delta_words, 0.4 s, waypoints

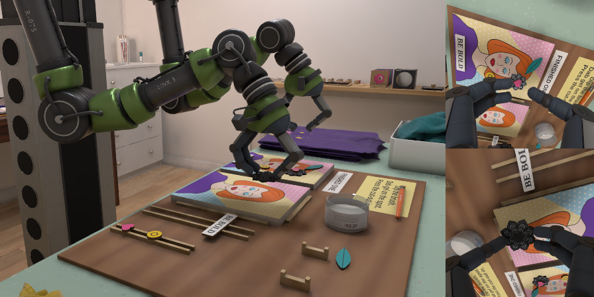R 80 239 704, 1 100 0, -78 0 63, 38, tips 0 -28 129, 12 28 131, -12 28 131. L 190 201 935, 0 100 0, 94 0 -34, 22, tips 0 20 129, 12 -19 130, -12 -19 130. Base. Camera 1101, 0 25 97, 100 0 0

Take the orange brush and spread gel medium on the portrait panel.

R left 22 near 12 cw 1 close 15t500510496i500491497m500492497 L close 1t500501500i500499500m500499500 B500500500
